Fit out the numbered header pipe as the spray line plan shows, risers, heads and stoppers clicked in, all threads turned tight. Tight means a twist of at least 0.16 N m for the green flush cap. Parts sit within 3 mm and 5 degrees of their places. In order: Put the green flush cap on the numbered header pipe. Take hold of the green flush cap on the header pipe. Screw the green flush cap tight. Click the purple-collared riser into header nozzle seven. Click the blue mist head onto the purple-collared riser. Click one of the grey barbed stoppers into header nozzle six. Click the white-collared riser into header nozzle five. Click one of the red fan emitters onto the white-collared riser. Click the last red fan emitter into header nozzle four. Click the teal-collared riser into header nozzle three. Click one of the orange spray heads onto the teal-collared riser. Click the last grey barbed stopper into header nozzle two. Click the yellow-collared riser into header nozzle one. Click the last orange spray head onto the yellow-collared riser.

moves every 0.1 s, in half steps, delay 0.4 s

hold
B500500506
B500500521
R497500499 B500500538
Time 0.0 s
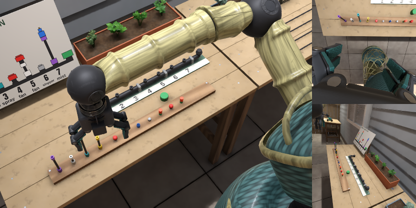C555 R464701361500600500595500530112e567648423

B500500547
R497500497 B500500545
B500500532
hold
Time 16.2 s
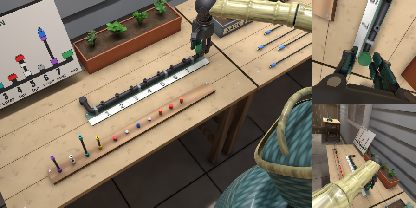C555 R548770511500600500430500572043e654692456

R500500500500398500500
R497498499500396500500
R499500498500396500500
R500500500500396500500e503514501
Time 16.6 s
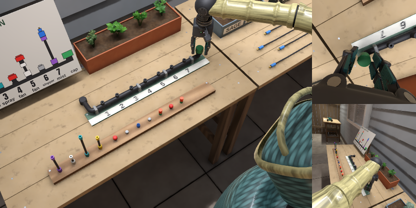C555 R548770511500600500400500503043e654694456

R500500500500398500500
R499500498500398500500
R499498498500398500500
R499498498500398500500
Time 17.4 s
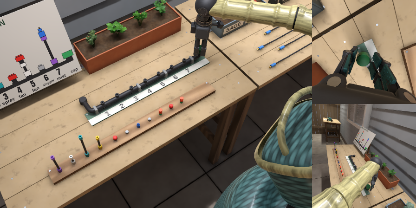C555 R548769511500600500494500400043e655697457

R497498499500396500500
R500502500500398500500
R500502500500398500500
R500498500500396500500
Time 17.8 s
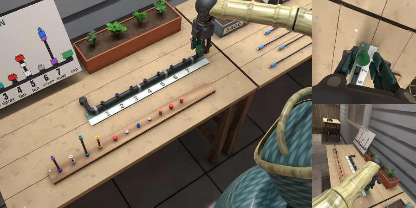C555 R548770511500600500565500424043e655698457

R497498499500398500500e500508500
R499498498500400500500
R500500500500412500500
R500498500500430500500
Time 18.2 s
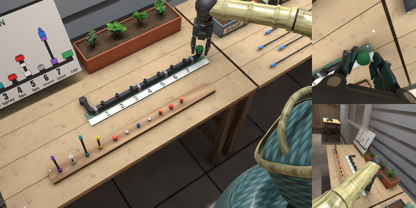C555 R548770511500600500600500491043e655700457

R499500498502458499500
hold
R499498498500498500500
R499498498500500500460
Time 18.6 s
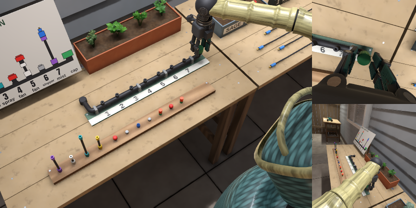C555 R548770511500600500583500556043e655701457

R498500501500500500460
R500500500500500500461
hold
R500500500500502500500
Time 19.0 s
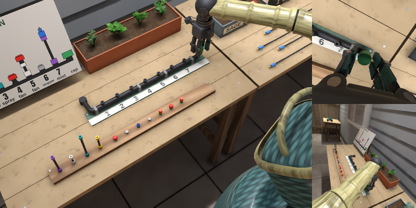C555 R548770511500600500575500566043e655700457

R497500499500520500500
R498500501500546500500e500502500
R498500501500572500500
R500500500500592500500
R500500500500602500500e500498500
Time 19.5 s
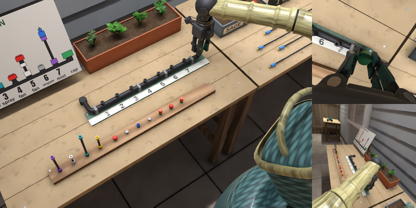C555 R548770511500600500575500566032e655700457

R500500500500604500500
R502500499500604500500
R502500499500604500500
R502500499500604500500e500498500
